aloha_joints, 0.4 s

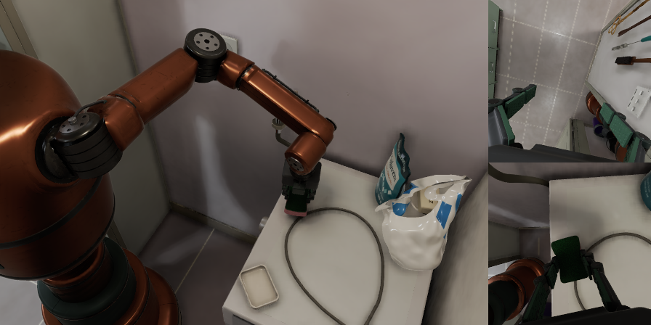R joints 89 19 125 97 -73 -78 63, 396 -587 918, 22 5 -97, 24 -97 0, 50. L joints 129 82 -129 46 120 -104 -20, 484 728 1352, 0 0 -100, 0 -100 0, 138. Torso joints 478. Camera -310 -763 1944, 57 28 -77, 44 -90 -1
[2.250, 1.439, -2.255, 0.800, 2.093, -1.807, -0.356, 1.00, 1.549, 0.334, 2.189, 1.686, -1.278, -1.359, 1.103, 0.36, 0.478]

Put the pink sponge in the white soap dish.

[2.251, 1.440, -2.255, 0.803, 2.092, -1.807, -0.354, 1.00, 1.452, 0.452, 2.171, 1.842, -1.273, -1.522, 0.585, 0.36, 0.478]
